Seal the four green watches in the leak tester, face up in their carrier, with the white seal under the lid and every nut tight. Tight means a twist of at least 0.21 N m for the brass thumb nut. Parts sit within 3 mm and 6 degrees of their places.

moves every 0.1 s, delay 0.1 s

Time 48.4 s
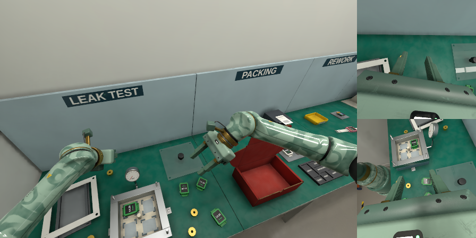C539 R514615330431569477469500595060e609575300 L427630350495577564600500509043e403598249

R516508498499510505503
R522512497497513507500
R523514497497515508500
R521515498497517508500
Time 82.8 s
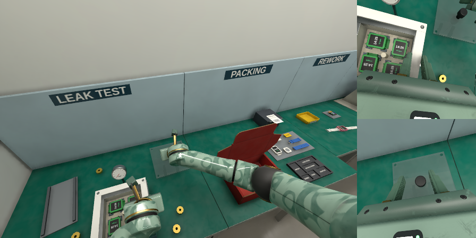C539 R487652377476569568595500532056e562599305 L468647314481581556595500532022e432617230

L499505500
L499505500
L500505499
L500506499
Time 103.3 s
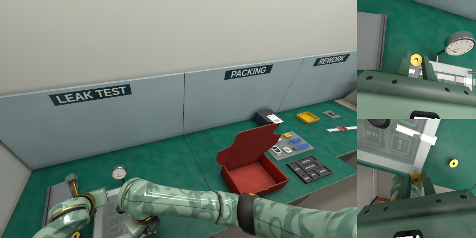C539 R477646292500600500566500576026e547609291 L421647321479575563595500532026e402608221

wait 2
R501499499
hold
R500499499
hold
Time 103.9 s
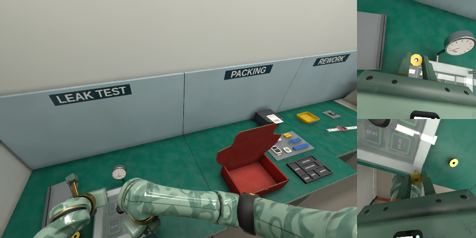C539 R477646292500600500566500576026e547609291 L421647321479574563595500532026e402608221

R499501500
R500502500
R500503500
R500504500
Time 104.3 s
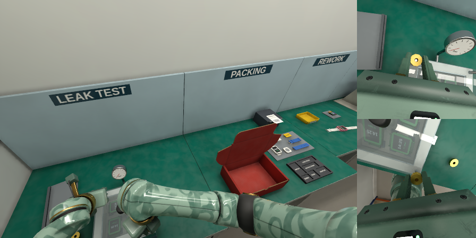C539 R477646292500600500566500576026e547609291 L421647321479574563595500532026e402608221

R500500500 L500500500
hold
hold
hold
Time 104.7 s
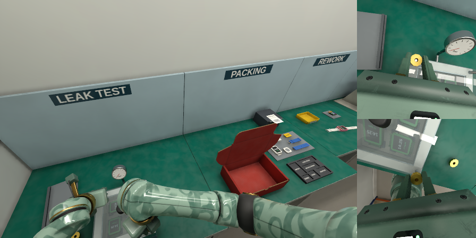C539 R477646292500600500566500576026e547609291 L421647321479574563595500532026e402608221

hold
hold
hold
hold
R500501500
R500502500
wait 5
R501501500
hold
R500502499
R500502498
R499502499
hold
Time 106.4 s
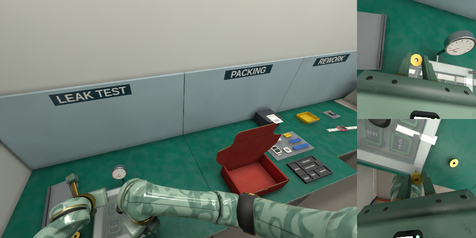C539 R477646292500600500566500575026e546609291 L421647321479574563595500532026e402608221

R498501499
R499501500
R499502501
R501502502
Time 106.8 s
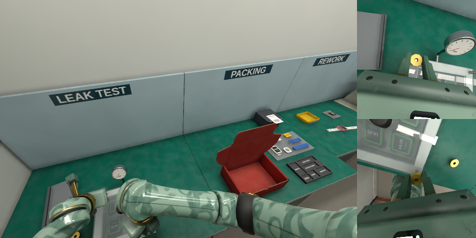C539 R476646292500600500565500576026e546609291 L421647321479574563595500532026e402608221

R502502502
R503501502
R503502501500500500500
hold
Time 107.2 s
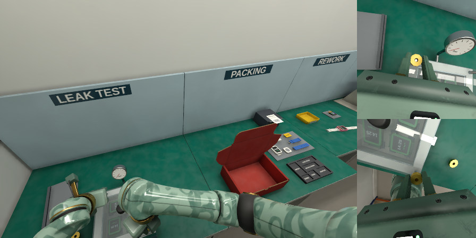C539 R477646292499600500566501576026e547609291 L421647321479574563595500532026e402608221

R501502499
R500503499
hold
hold
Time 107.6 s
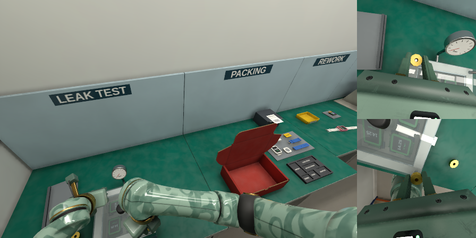C539 R477647292499600500566501576026e547609291 L421647321479574563595500532026e402608221

hold
R500501500
R500502500
hold
R500501499
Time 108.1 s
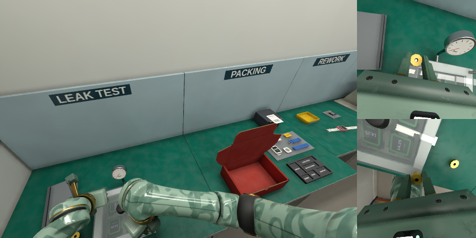C539 R477647292499600500566501576026e547609290 L421647321479574563595500532026e402608221

R500502500500500501500
R500502500
R500502500
R500502499
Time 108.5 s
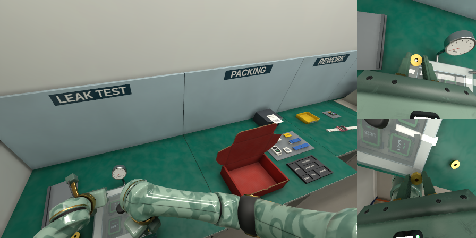C539 R477648293499600500566501575026e547610290 L421647321479574563595500532026e402608221

R500502499
R500502499
R500503499
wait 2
R500503500500500499500
R500502500
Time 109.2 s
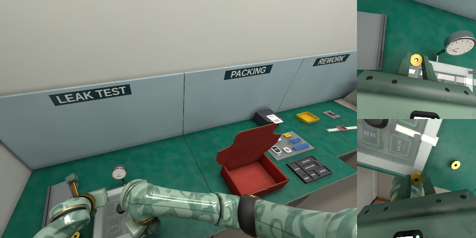C539 R476649293499600500566501576026e547610290 L421647321479574563595500532026e402608221

hold
R500500500500500500500
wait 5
Re501496507
Re502489518
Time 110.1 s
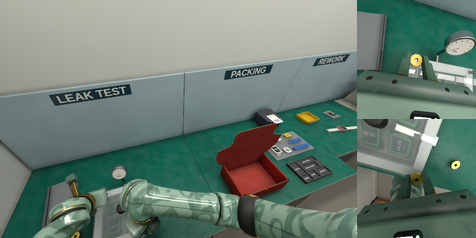C539 R477649293499600500566501576026e547610290 L421647321479574563595500532026e402608221

Re503483526
Re502481527
Re501485521
hold
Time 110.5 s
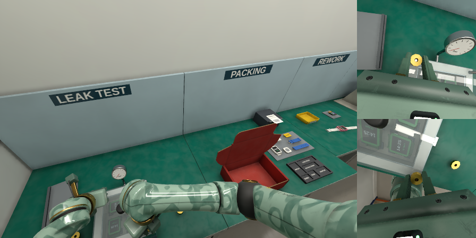C539 R476649293499600500566501575026e548604299 L421647321479574563595500532026e402608221

hold
hold
R500500500500504500500 L500499500499500499510
R500500500500511500500 L500498500496500499500
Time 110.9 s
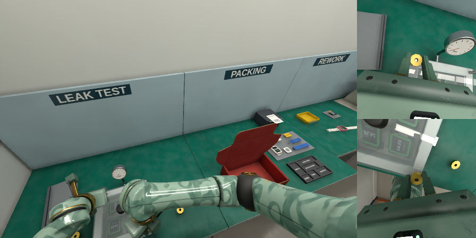C539 R476648292499600500566501575026e548602302 L421647321479574563595500532026e402608221

R500500500500528500500 L500498500491500497500
R501500500500545501500 L500499501487500496500
R501500500499555501500 L499500501485500495500
R501500500499556501500e501505494 L499500501485500495500
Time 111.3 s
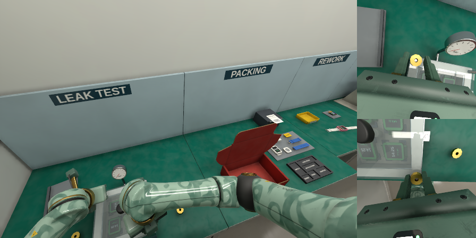C539 R477648293499600500589501546026e548602301 L421646321482582554595499532036e402608225

R501500500499557501500 L501500501485500495500
R500500500499557501500 L500500501484500496500
R500500500500557501500e501505493 L500501500484500495500
R500500500500557502500 L500501499485500495500
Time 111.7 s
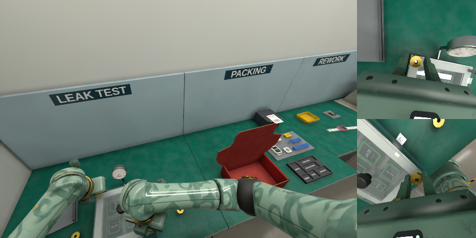C539 R477648293500600500594500466026e548603299 L421647321488593535595500532036e404606235

R500500500500557502500 L501501497485500495500
R500500500500556502500 L502502496485500496500
R500500500500557501500e500506491 L501502496484500495500e509495520
R500500500500553501500 L501501496485500495500
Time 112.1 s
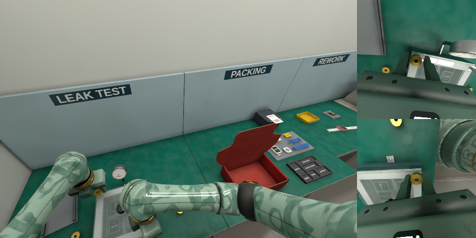C539 R477649292500600499539500408026e548605297 L422648320496599514595500532036e406604244

R500500500500534501500 L501500497491500497500
hold
hold
hold
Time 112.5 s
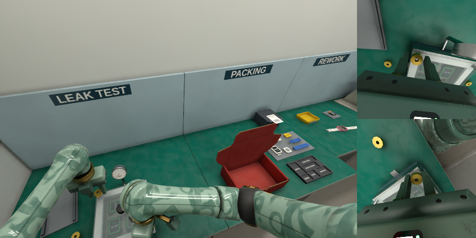C539 R477649292500600499490499401026e548607294 L422648319501600500595500532036e408602249

Le494496501
Le485489502
Le478483504
Le477480505
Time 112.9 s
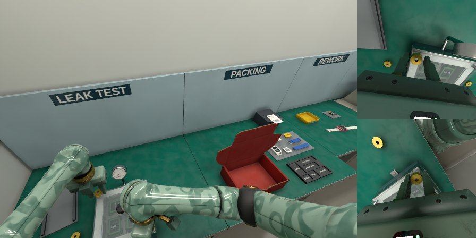C539 R477649292500600499490499401026e548607295 L422648319500600500595500532036e405600249

L500500499e478478506
Le480478507
Le485481506
hold
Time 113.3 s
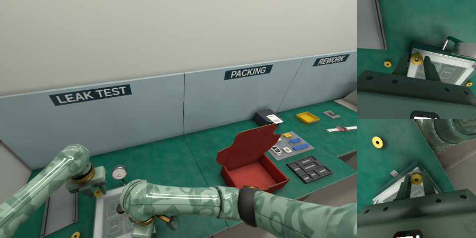C539 R477649292500600499490499401026e548607295 L422648319500600500595500532036e396591251

L500499500
hold
hold
R500500500500523501500 L500500500499496500500
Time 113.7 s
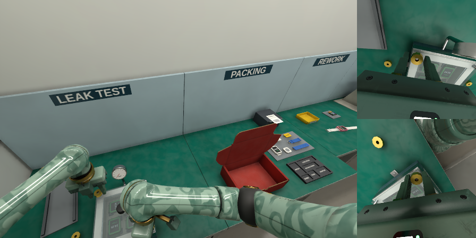C539 R477649292500600499490499401026e548607294 L422648319500600500595500532036e394589252

R500500500500546501500 L500500500499489500500
R499500500500556501500 L500499500500471500500
R499500500500556501500e498507489 L501499500500454500500
R499500500500557501500 L500500500500444500500
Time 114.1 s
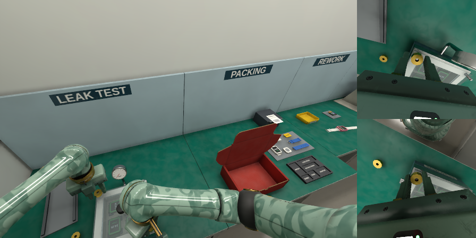C539 R477649292500600500434500425026e548608293 L422648319500600500581500558036e394589252

R499500500500557502500 L500500500499443500500
R499499500500557502500 L500499500499443500500
R499499500500556502500 L501499500499442501500
R499499500500547502500e498507486 L500500500500442501500
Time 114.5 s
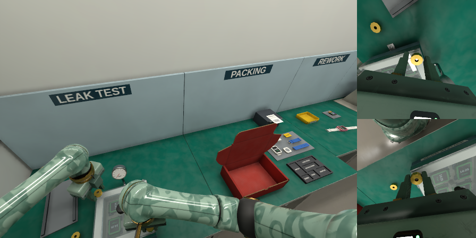C539 R477649292500600500400500497026e547610288 L422648319501600500513500599036e395589252

R499500500500535502510 L500500500500442500500
R499500501500516501500 L500500499500443500500
R500500501500496501500 L500500500499443500500
R501499500500473501500 L500500500499442500500e503503499
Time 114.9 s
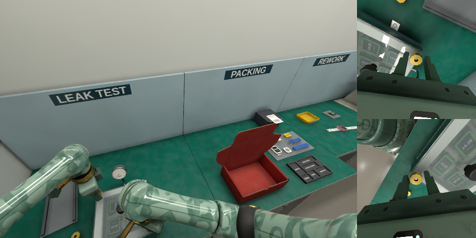C539 R477649292500600500407500536036e546612284 L422648319500600500435500576036e395589252

R501499499500455500500 L501499500500442500500
R500500499501446499500 L501499499500442500500
R500500500501444499500e502495511 L500499500500442500500
R500500500500444499500 L499500500499442500500
